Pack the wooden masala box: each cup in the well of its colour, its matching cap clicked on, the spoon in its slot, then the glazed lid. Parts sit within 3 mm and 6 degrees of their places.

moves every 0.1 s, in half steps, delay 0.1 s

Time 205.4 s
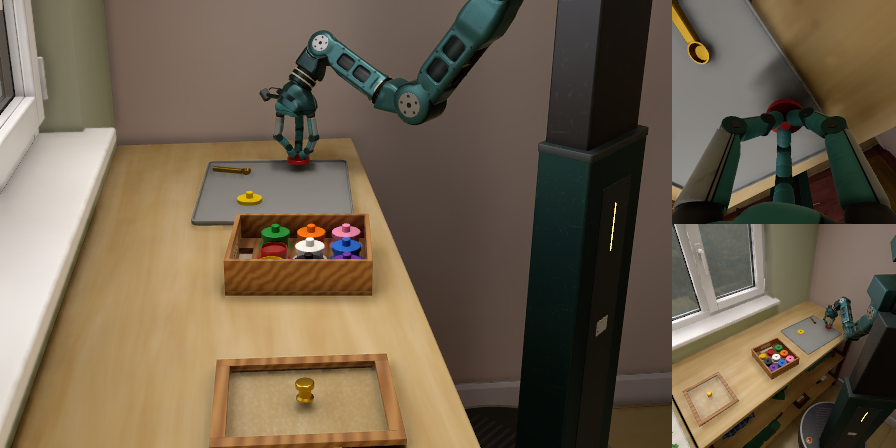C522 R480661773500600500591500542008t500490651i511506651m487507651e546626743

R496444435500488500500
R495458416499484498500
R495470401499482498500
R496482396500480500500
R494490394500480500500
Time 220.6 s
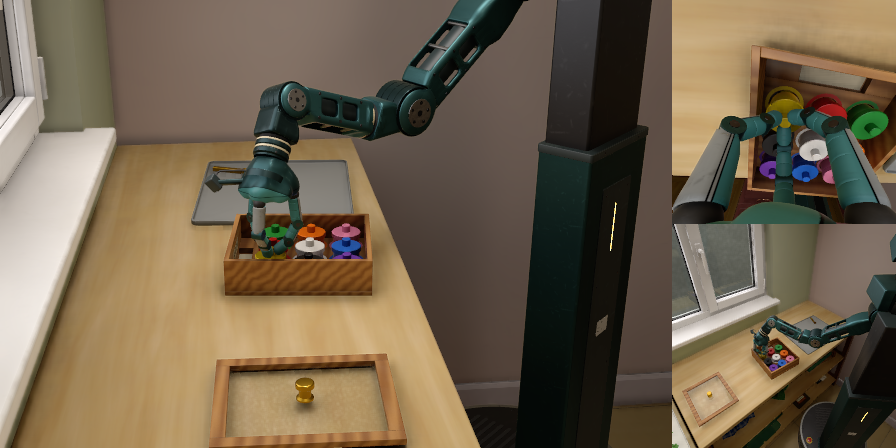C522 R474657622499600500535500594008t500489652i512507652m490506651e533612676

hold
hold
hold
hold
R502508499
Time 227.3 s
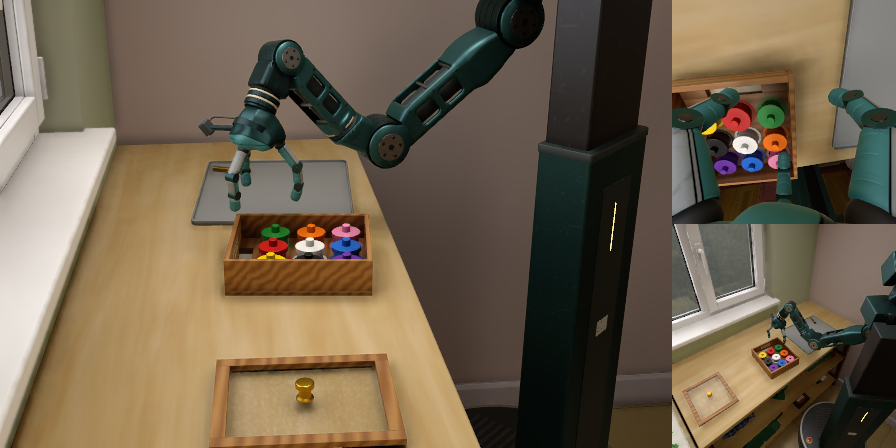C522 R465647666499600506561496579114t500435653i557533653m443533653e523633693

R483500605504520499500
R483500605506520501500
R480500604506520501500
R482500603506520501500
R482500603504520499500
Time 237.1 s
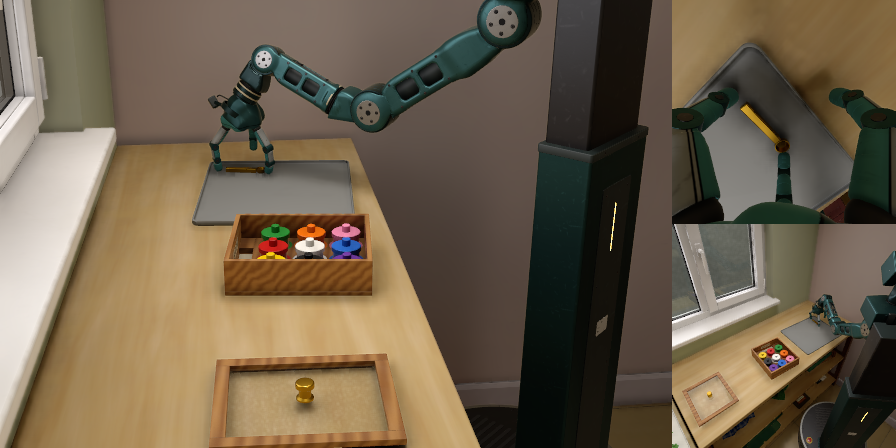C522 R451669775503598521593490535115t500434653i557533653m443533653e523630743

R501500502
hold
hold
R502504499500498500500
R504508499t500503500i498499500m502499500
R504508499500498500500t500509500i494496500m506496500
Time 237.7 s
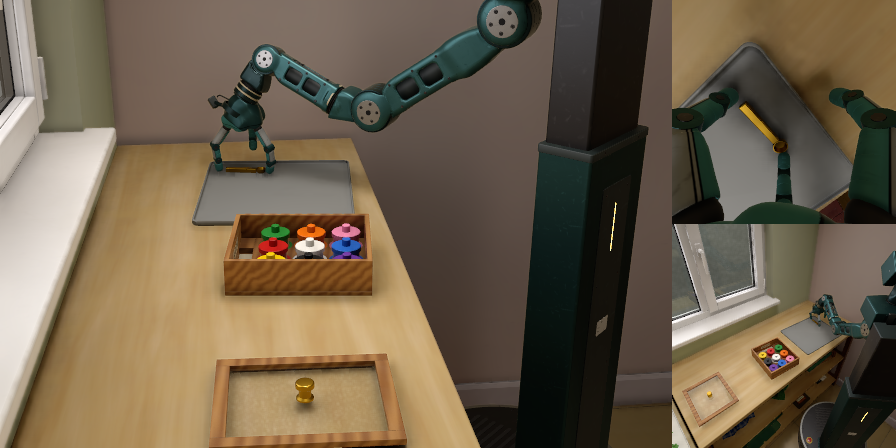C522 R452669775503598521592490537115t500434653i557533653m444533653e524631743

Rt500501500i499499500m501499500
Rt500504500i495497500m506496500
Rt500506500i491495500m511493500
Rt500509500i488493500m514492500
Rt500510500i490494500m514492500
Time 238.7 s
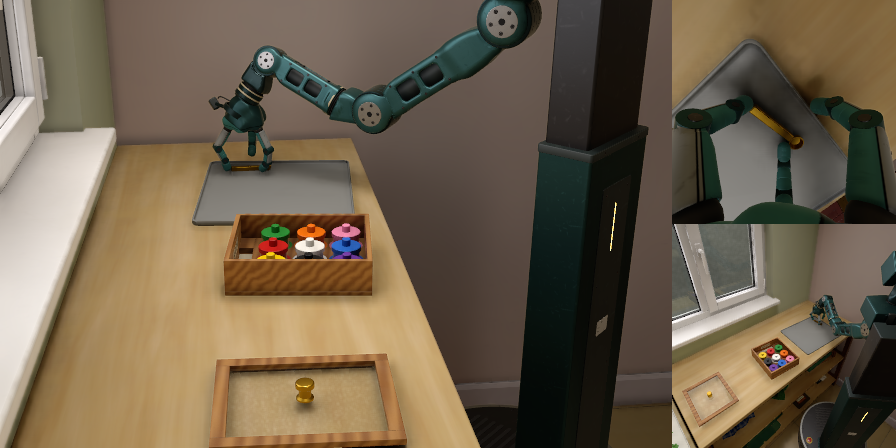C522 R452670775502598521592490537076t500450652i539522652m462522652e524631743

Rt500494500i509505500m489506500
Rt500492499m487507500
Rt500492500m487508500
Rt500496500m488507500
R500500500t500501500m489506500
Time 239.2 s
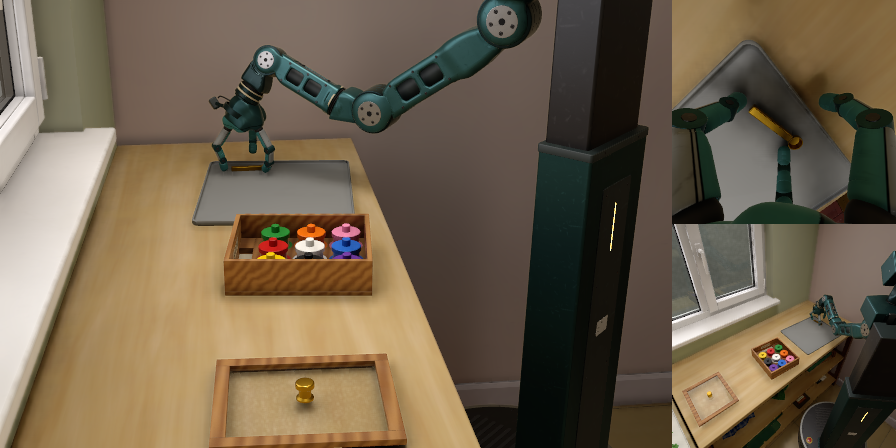C522 R452670775502598521592490537094t500442652i547527652m454527652e524631743

Rt500502500m490506500
hold
Rm496502500
Rm497502501
Rm498501501
R502504499m499501501
Rm500500501
R502506499
R502506499m500500501
Rm501500500
hold
Rm501500500
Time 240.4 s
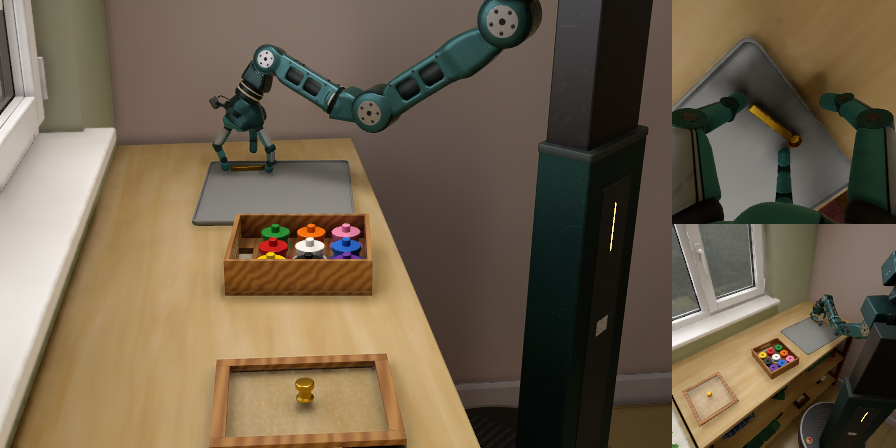C522 R452669775503598520592489537096t500444652i547527652m450529653e524631743

hold
R498504501t500496500i505503500m497502500
R498500501t500490500i509505500m491505500
R498498501501498502500t500490500i509505500m489506500
R500498503501496502500m489507499
R503500505501492502500m492505499
R505500507501490502500
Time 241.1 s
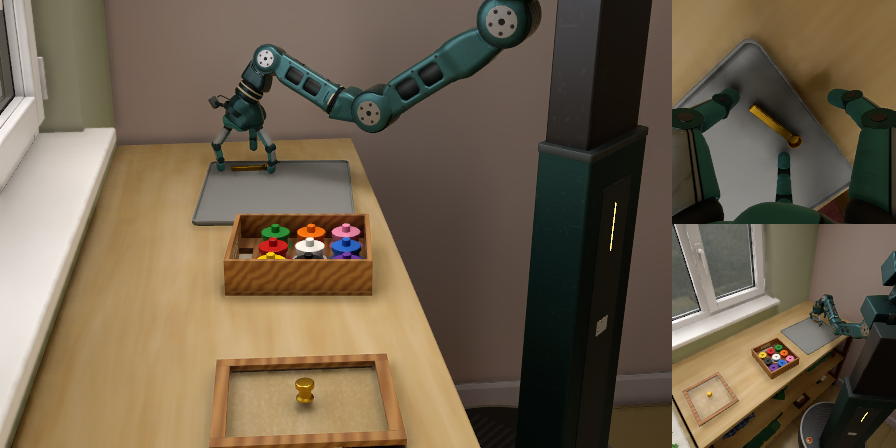C522 R452669775502598521591490539117t500434652i557533652m440535652e524631743

R503500508500490500500
R500500507500490500500m500500499
R500500507500490500500m502499500
R503500508498490501500m504498500
R503500508498490501500m504498501
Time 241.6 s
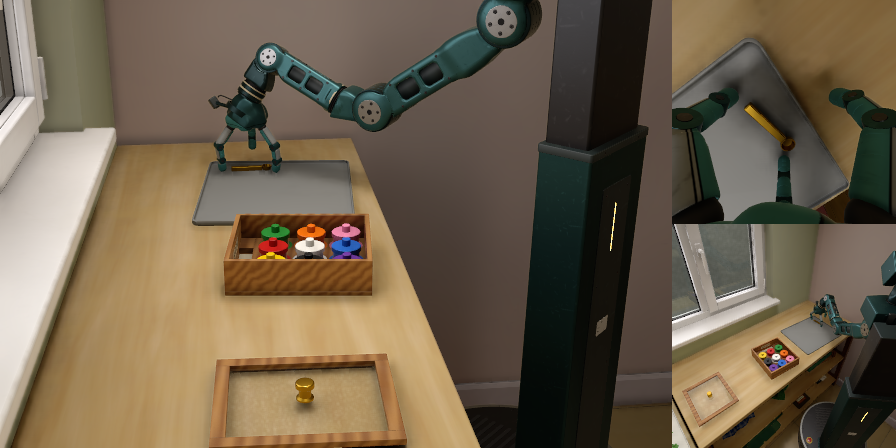C522 R453669777500598521587490548119t500434652i557533652m438536652e525630745

R502502506500490500500
R502502506500490500500m502499501
R503502508500492500500m502499500
R501502509501492502500m502499500
Rm502499500
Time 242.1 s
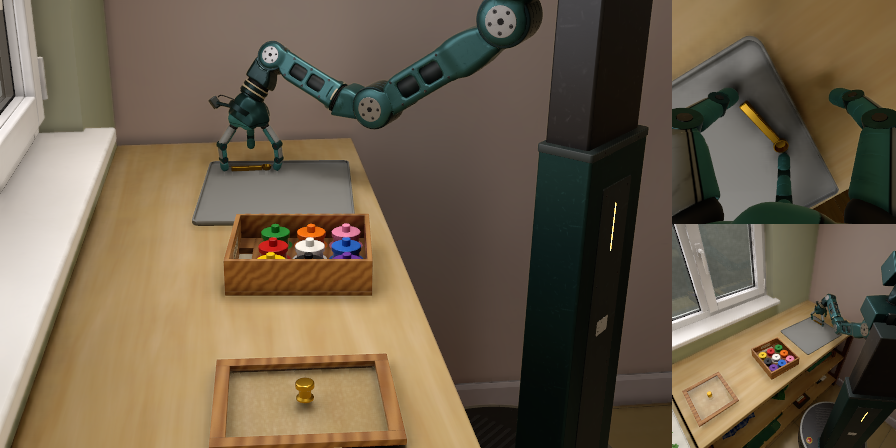C522 R453669779498598520583490555117t500433652i557533652m441534652e525630747

Rm502499501
Rm503499501
R500502500
hold
Ri499500500
R501504502t500504501i494497501m506497501
R501504502500498500500t500506501i492495501m509495501
Rt500507501i491495501m510494501
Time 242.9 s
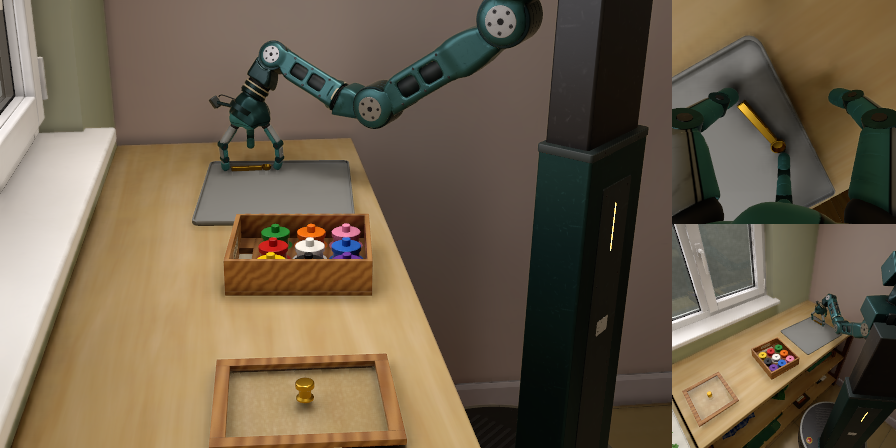C522 R454669779498598520582490556112t500436653i554531653m443533652e525630747

R498504504t500506500i493496500m510494501
Rt500505499i494497499m509495500
Rt500505499i495497499m510494500
Rt500506500i495497500m510494500
Rt500498500i506503500m499501500
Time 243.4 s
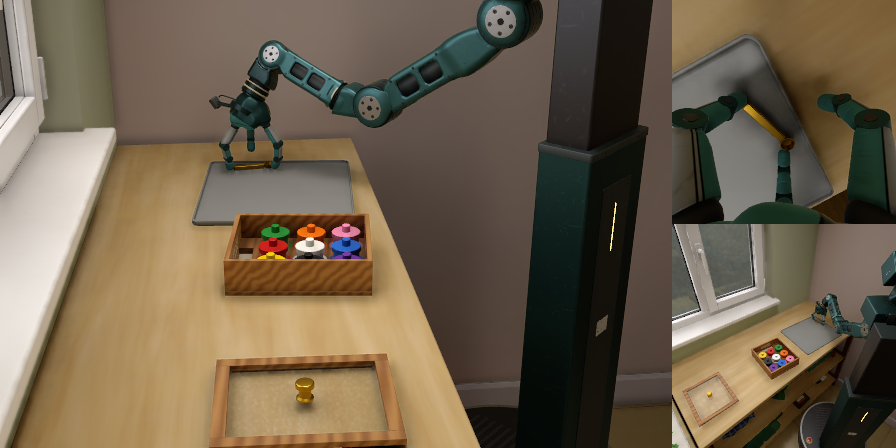C522 R454669779498598520582490557092t500444653i544525652m451528653e525629747

hold
Rm496502500
hold
Rm496502500
R500500500
Rm496502500
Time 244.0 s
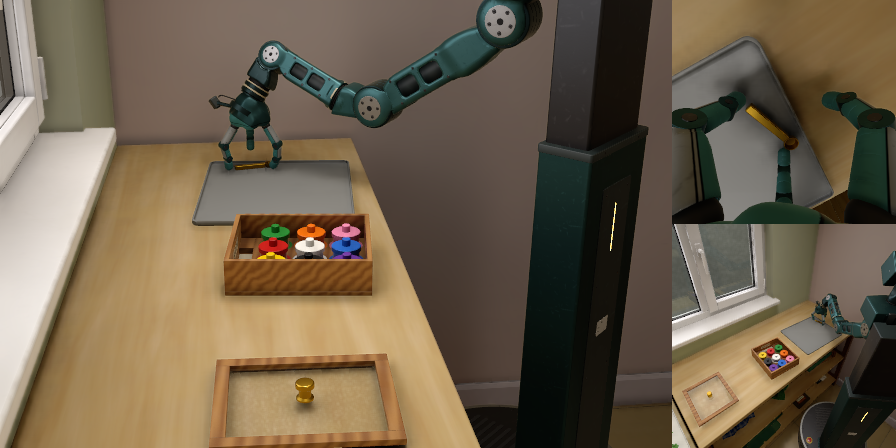C522 R453669780497598520582490557100t500442653i550529653m449529652e525629747

Rm496502500
Rm497502500
hold
hold
R502502499
R500502497
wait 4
Rm498501500
hold
hold
R502498499t500494500i505503500m493504500
R500494500t500490500i509505500m488507500
R500494503500496500500m488507499
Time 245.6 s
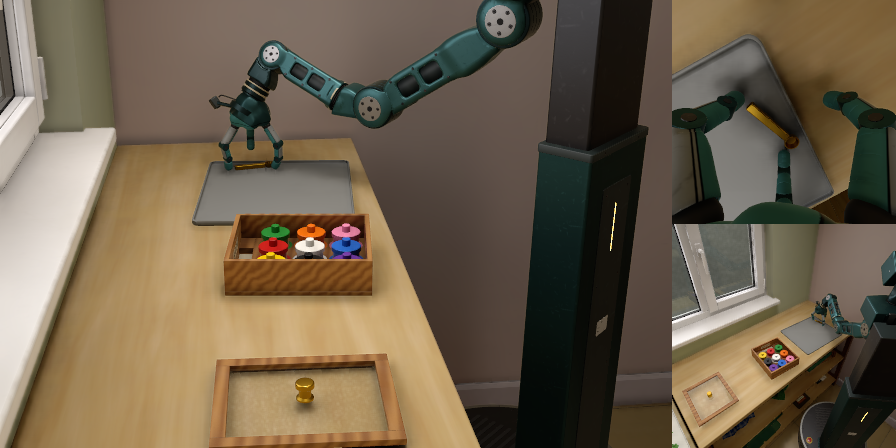C522 R454669779498598520582490557112t500436653i554531653m443533653e525630747

R499496506500492500500m497502500
R500498507500492500500m502499500
R500500507500492500500
R500500507500490500500
R500500507500490500500
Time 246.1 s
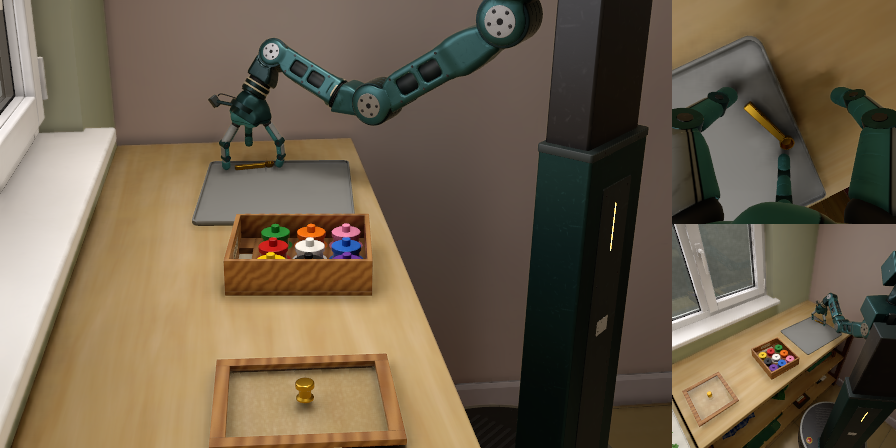C522 R453669781496598520577490563120t500432653i559534653m440534652e525628749

R500500507500490500500
R502500506500490500500
R502500506500490500500
R500500507502490499500
R499500506502492499500
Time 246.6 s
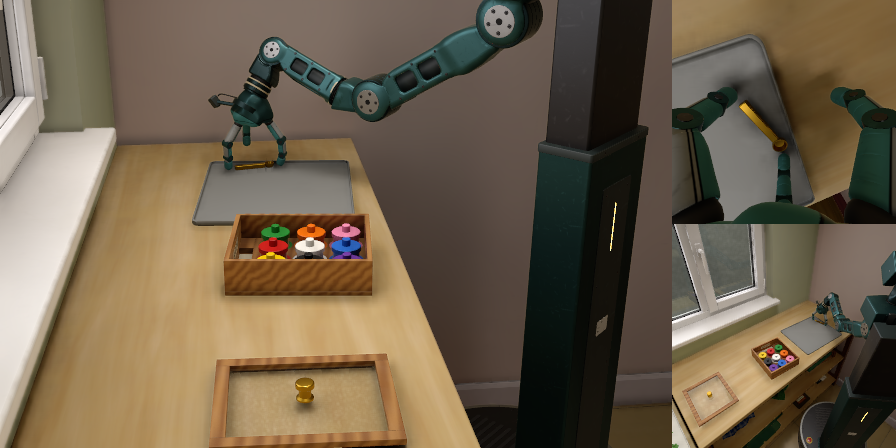C522 R454669782495598520571490570120t500432653i559534653m440534652e524626751

R499500506500492500500
hold
hold
hold
R500504500t500501500i499499500m502499500
R500506500t500505500i494496501m507496501
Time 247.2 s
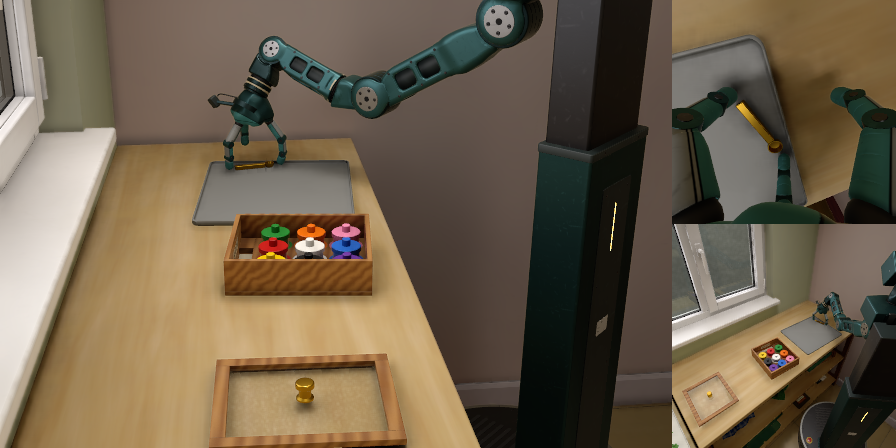C522 R453669783494598520568490572120t500432653i559534653m441534652e524626751

R500506500500498500500t500502500i498499500m502499500
Rt500504500i496498500m504497500
Ri497498499
Rm505497500
Rt500502500i498499500m505497500
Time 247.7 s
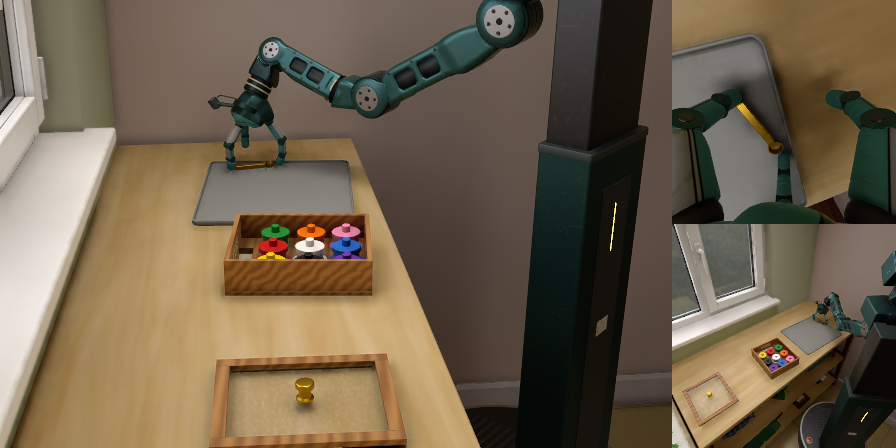C522 R453669783494598520568490573109t500437653i553530652m444532652e524625751

Rt500503500i499499500
Rt500503500
Ri495497500m505497501
Rt500505500i491495500m510494501
Ri491495500
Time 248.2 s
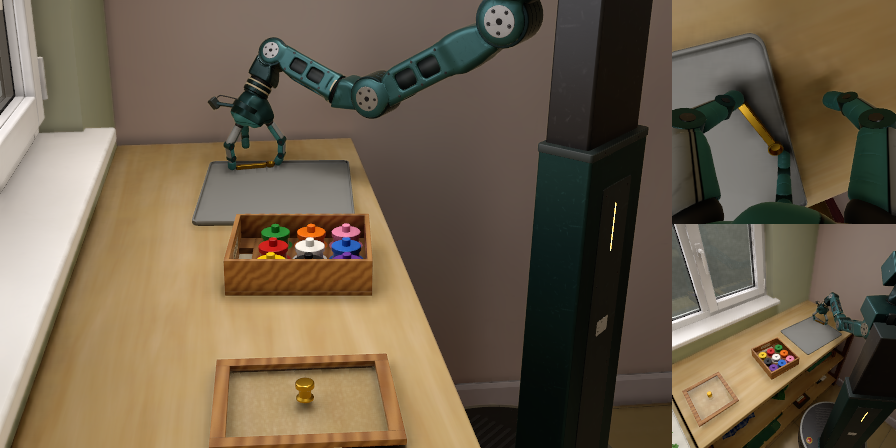C522 R454669783494598520568490573100t500440653i548528652m448530652e524625751

Rt500505500i493496500m509495500
Rt500498500i507504500m496502500
Rm493504500
Rm492505500
Rm493504500
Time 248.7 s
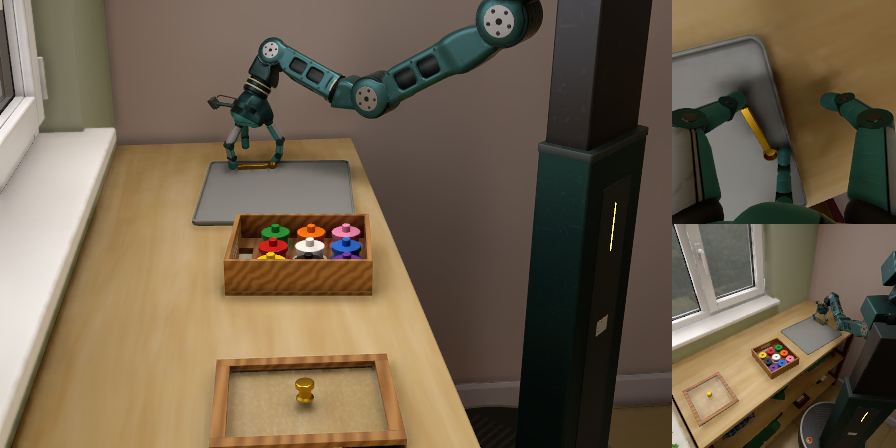C522 R453669783494598520568490573099t500441653i550529652m451528653e524625751

Rm494504499
R500498500t500497500i503502500m492505499
R501494502t500492500i507504500m487507499
R502490503
R503494500500504500500m498501500
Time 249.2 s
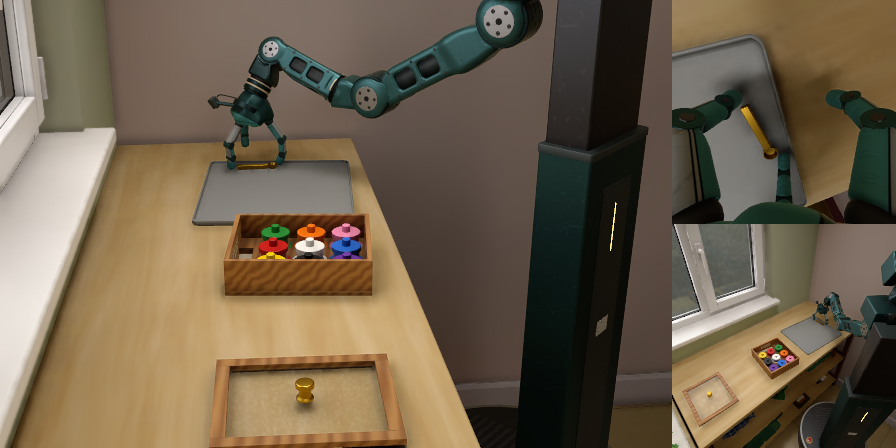C522 R454669783494598520568490573118t500434653i557533652m438536652e524625752

R503498498500508500500m503498501
R505500497500510500500
R507500495500512500500
R507500495500512500500
R505500497500510500500
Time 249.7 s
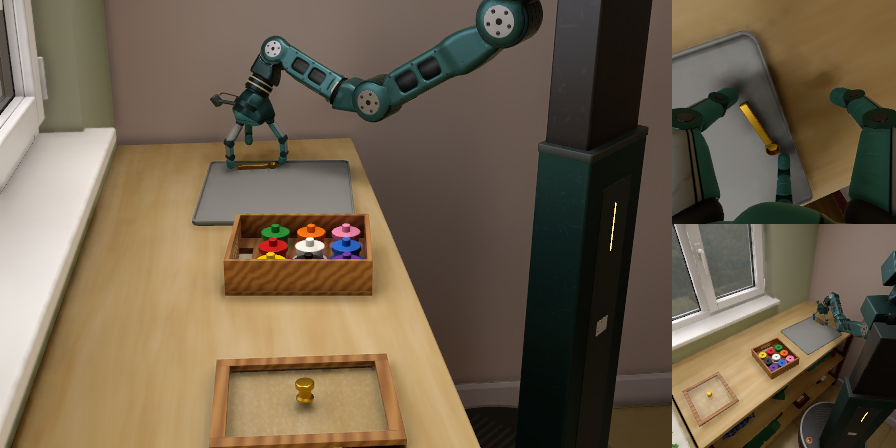C522 R455668783496598520574490566118t500433653i558533652m441534653e525628750

R505502497500510500500
R505502497500510500500
R505500497500510500500
R505498497500512500500
R505500497500512500500
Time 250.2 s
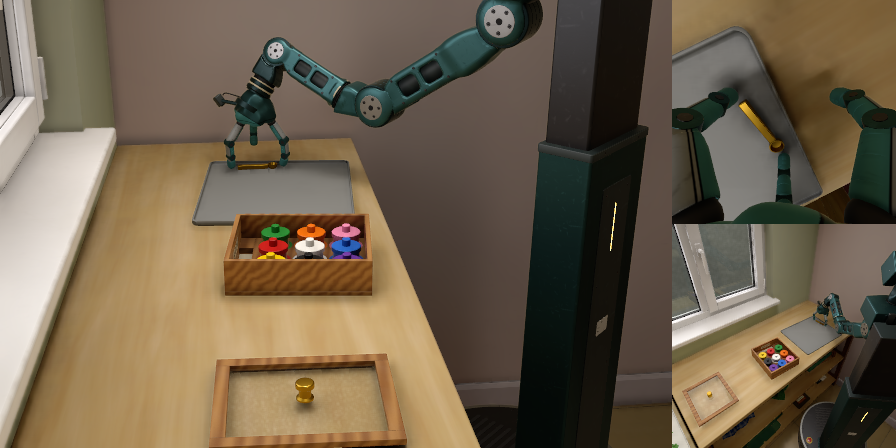C522 R456668782498598520580490559118t500433653i558533652m441534653e526630749

R503502498500508500500
hold
R502500499
hold
hold
R500504500t500501500i499499500m502499500
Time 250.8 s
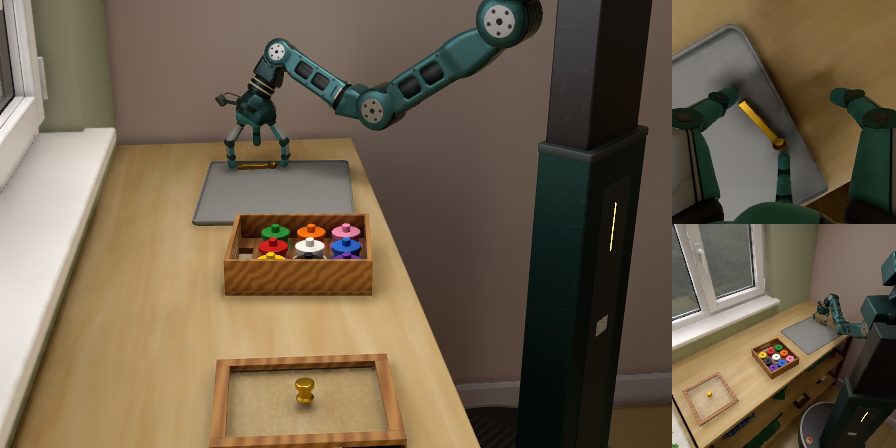C522 R457669781498598520582490556118t500433653i558533652m441534653e527631748

R498508501t500502500i496498500m503498500
Ri498499500m501499500
Rt500504500i495497500m504498500
hold
Rt500503500
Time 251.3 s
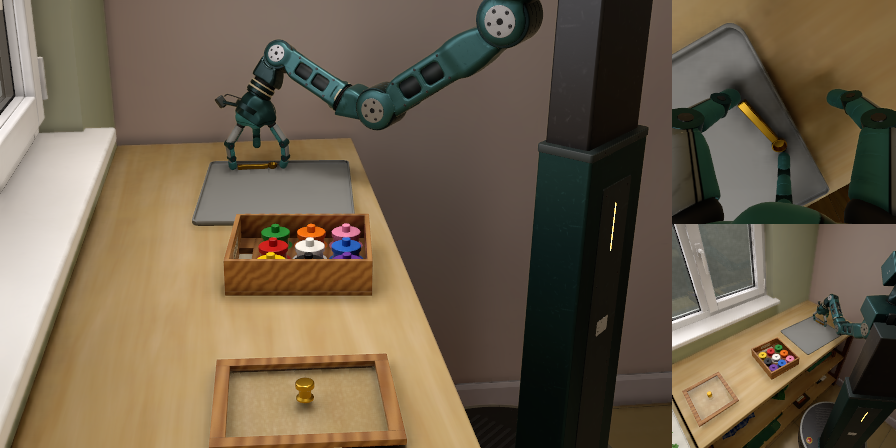C522 R457669781499598520582490556109t500437653i553531652m444532652e527631748

Rt500502500m504498500
Rt500502500
Rt500501500i496498500m504498500
hold
Rt500501500m504498500
Rt500502500
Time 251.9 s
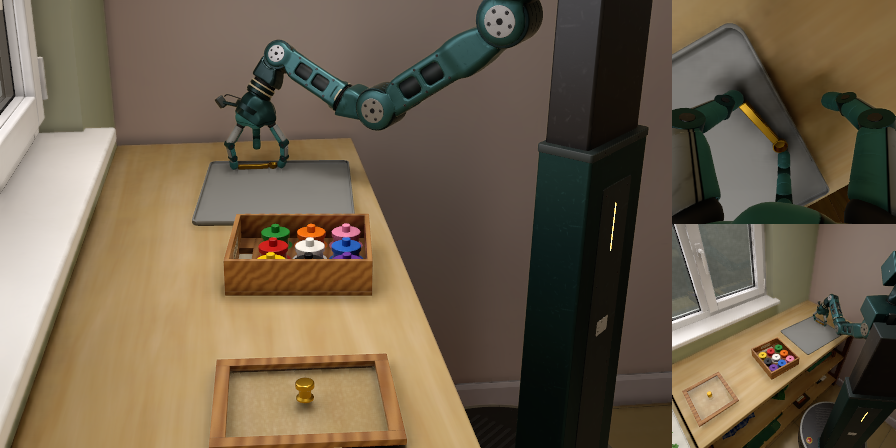C522 R457669781499598520582490556102t500439652i549528652m448530652e527631748

Ri497498500
Rt500502500
hold
Rt500502500m502499500
hold
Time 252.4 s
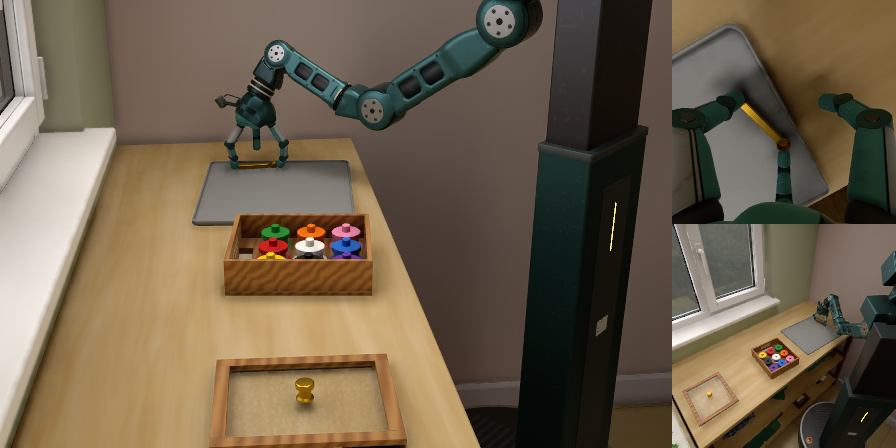C522 R457670781498598520582490556098t500440652i546527652m449530652e527631748

hold
R500496500t500500501i505503500m500500501
R500490500t500499500
R500486500
R500486500i503501500m499501500
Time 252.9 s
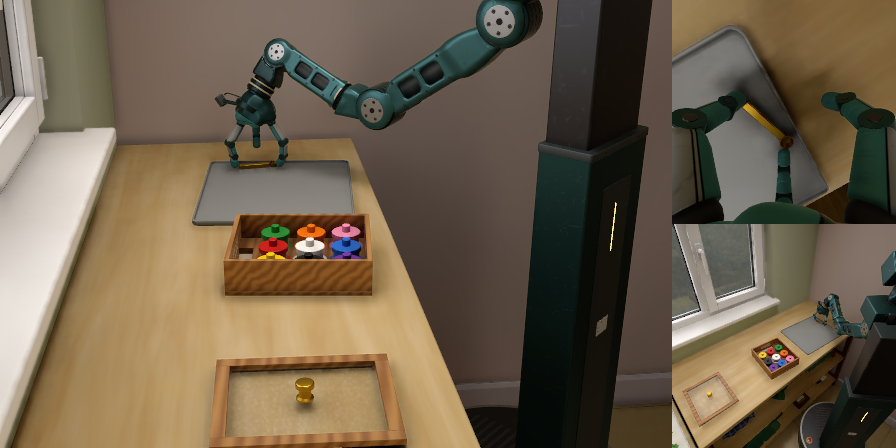C522 R457668781498598520582490556101t500441653i550529652m449529653e526631748

R500488500t500499500
R500488500
hold
hold
hold
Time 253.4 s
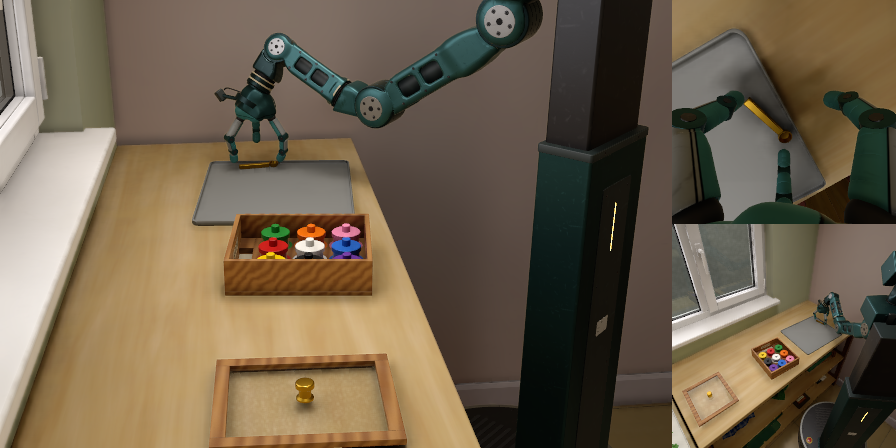C522 R457666781498598520582490556103t500440653i552530652m448530653e526630749

R500500503500496500500t500495500i505503500m495503500
R501500504501492502500
R502500506501492502500
R502504506500492500500
R501510504
R498514501
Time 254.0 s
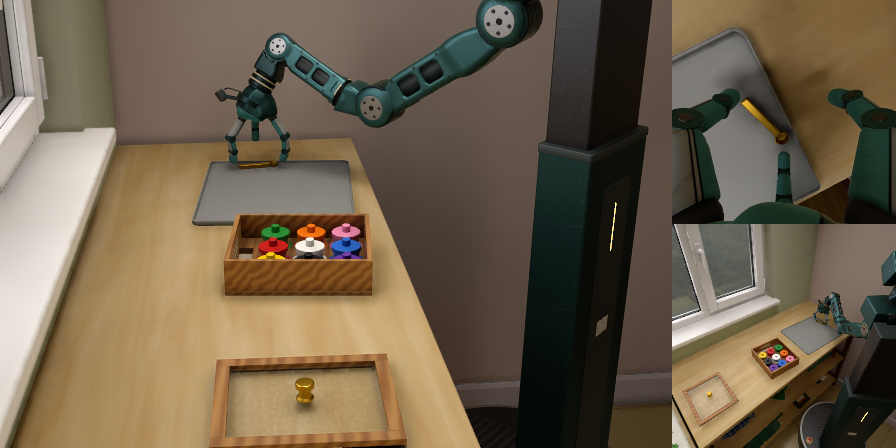C522 R457666783497598520579490561113t500435653i556533652m444532653e526630750

R499516498
R500514500
R500510500
hold
hold
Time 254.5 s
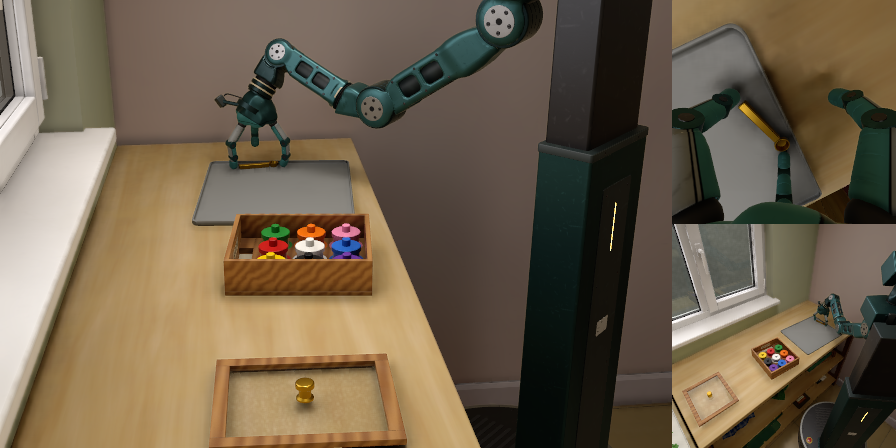C522 R457669783497598520579490561113t500435653i556533652m444533653e527630749

Rt500506500i498499500m502499500
Rt500508500i496498500m504498500
Rt500506500i496497500
Rt500501500i496497500m504498500
Ri496498500m505497500
Rt500500499
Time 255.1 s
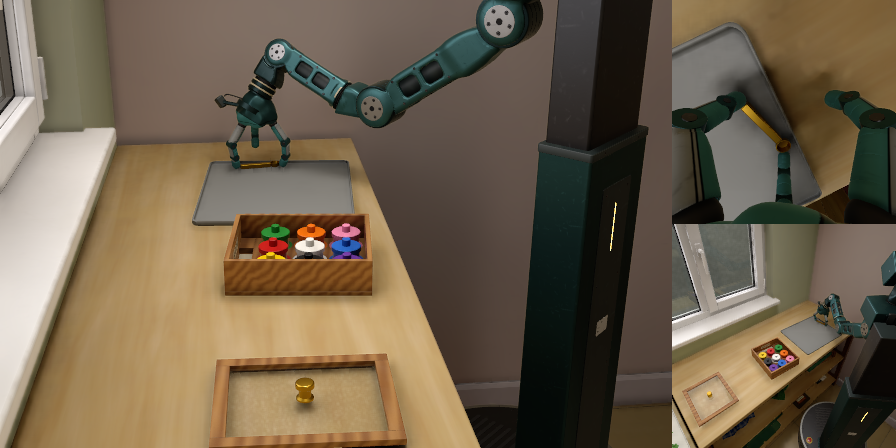C522 R457669783497598520579490561104t500442653i552530652m446531652e527630749

Rt500502500m504497500
Rt500500501i497498500
Ri496498500m504498500
Rt500502500i496497500m504498500
Rm504498500
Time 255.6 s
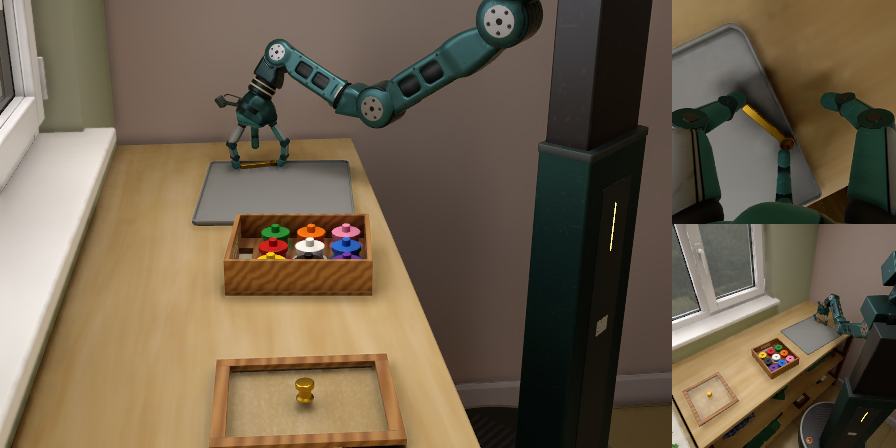C522 R457669783497598520579490561097t500441653i547527652m450529652e527630749

Rt500501499i502501500m500500501
Ri503502500
Rm499500500
Rt500501500
hold
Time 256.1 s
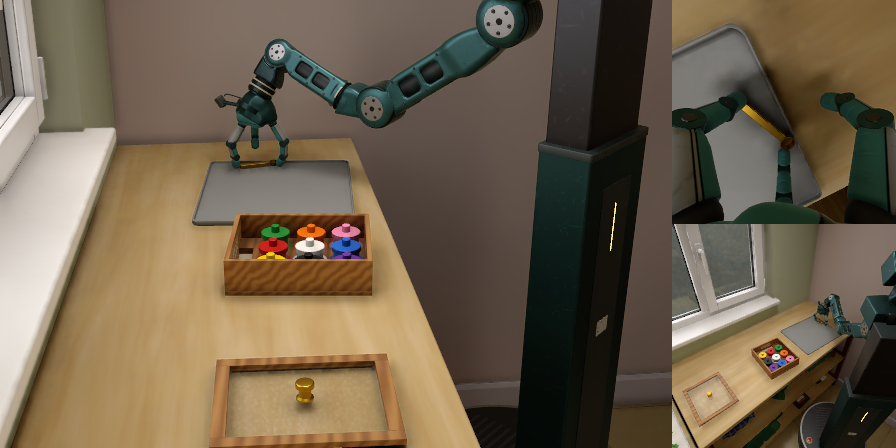C522 R457669783497598520579490561097t500443652i549528652m451528652e527630749

R500500500t500502500i499499500m501500500
R500490500t500501500i494497500m506497500
R500478500i490494500m511494500
R497474500498506501500i490494500m499500500
R496478498496512501500i490494500m496502500
R495488496496518501500i490494500
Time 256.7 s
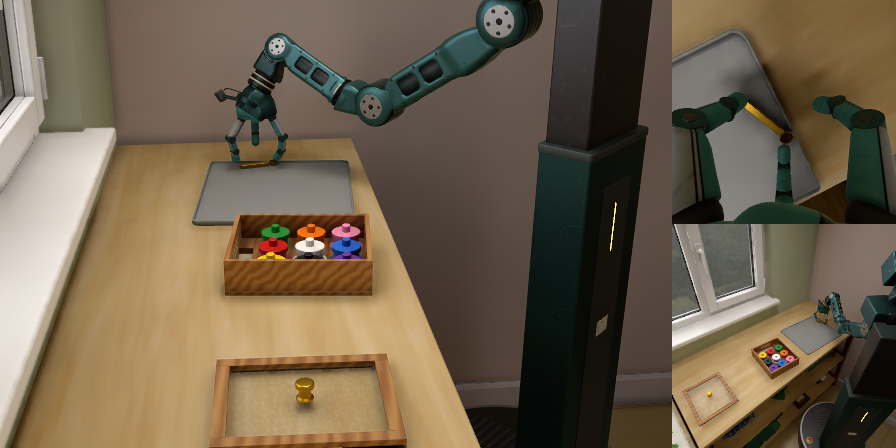C522 R456665782497598519581491558086t500444652i538522652m454527653e526629750

R494496495496520501500i490494500
R494500495496522501500i490494500
R494500495494522502500i490494500
R494500495495522503500t500502500i499499499m502499500
R494502495497522502500t500508500i496497498m509495500
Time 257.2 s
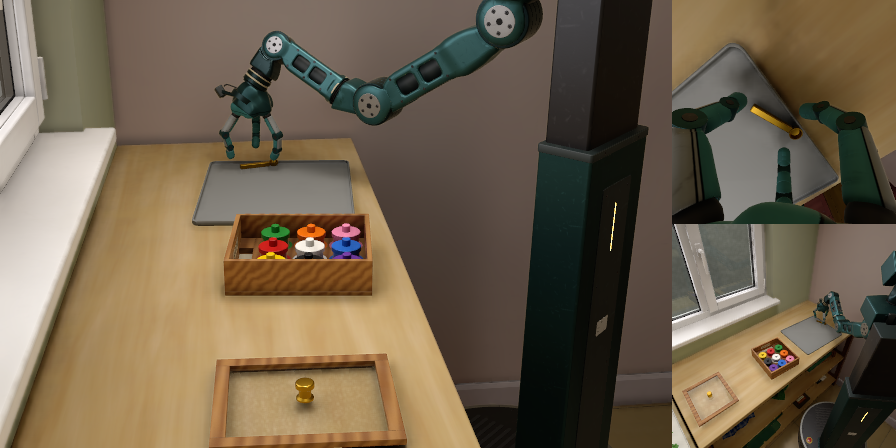C522 R455665781499599515591494541076t500444652i524514652m452528652e525629749

R494500495496522501500t500503500i497498500m503498500
R494500495494522502500t500507500i497498501m505497500
R494500495494522502500t500510500i498499501m508496500
R494502495496522501500t500512500i498499500m510494500
R494500495494522502500t500512500i498499500m510494500
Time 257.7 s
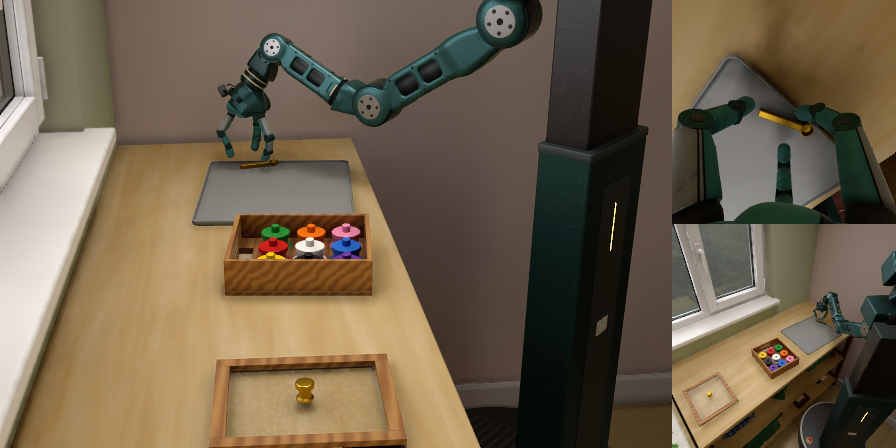C522 R453665779501599510598497522057t500457652i521512652m463521653e524629748

R494500495495522503500t500512500m510494500
R494500495497522502500t500512500m511494500
R494500495496522501500t500512500m511494500
R494500495494522502500t500502499i497498499m503498499
R495500496494522502500t500505498i492495497m507496497
